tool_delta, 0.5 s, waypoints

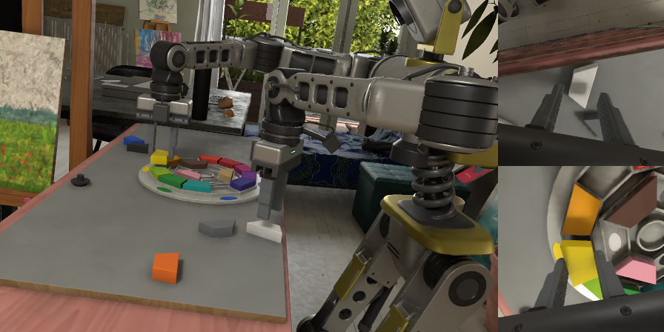R -158 300 1036, 0 100 0, 100 0 -5, 33. L 75 302 781, 0 100 0, -44 0 -90, 43. Base. Camera 1266, 4 29 96, 99 -12 0

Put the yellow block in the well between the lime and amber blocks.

R501500513500500500498 L500500520500501500500 B500500500
